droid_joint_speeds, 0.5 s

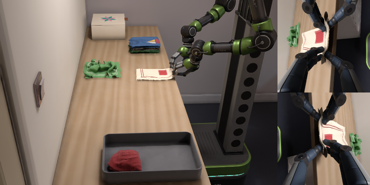R joints -34 -33 108 16 -63 11, 302 -44 37, 65 42 -63, 70 -1 72, 0, tips 0 -7 146, 12 6 147, -12 6 147. L joints -34 -32 108 16 -64 11, 303 40 38, 64 -43 -64, -70 1 -71, 0, tips 0 7 146, 12 -7 148, -12 -7 147. Torso joints 747. Base. Camera 669 1728 914, -7 -86 -51, -100 8 1

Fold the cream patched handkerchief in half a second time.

[0.49, 0.61, 0.01, 0.23, -1.21, -0.08, 1.00, 0.000, 0.050, -0.032, 0.000, -0.039, -0.022, 0.000, -0.040, -0.022, 0.45, 0.62, -0.01, 0.21, -1.20, -0.04, 1.00, 0.000, -0.048, -0.032, 0.000, 0.038, -0.022, 0.000, 0.038, -0.022, 0.000, 0.000, 0.000, 0.000]
